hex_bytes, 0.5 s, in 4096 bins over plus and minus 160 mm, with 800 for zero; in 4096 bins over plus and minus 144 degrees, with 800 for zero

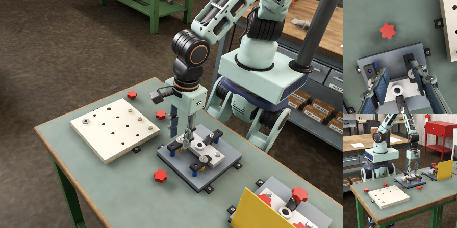R 63 557 559, 0 100 0, -68 0 74, 46. Base. Camera 1543, 4 65 76, 100 -7 0

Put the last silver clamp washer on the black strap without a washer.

A23D5D8F5800800800AB7800800800
